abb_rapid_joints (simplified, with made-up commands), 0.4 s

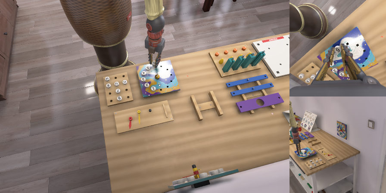R joints 27 29 48 94 1 9 65, 431 -202 65, 0 0 -100, 100 -5 0, 24. Torso joints 414. Base. Camera 617 -806 884, -18 41 -89, 94 34 -3
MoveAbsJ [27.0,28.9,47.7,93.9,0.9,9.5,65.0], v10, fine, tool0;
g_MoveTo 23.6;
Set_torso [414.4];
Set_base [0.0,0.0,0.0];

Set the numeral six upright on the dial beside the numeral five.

MoveAbsJ [27.0,29.0,47.9,93.9,0.6,8.6,65.6], v10, fine, tool0;
g_MoveTo 13.9;
Set_base [-0.1,-0.2,0.0];
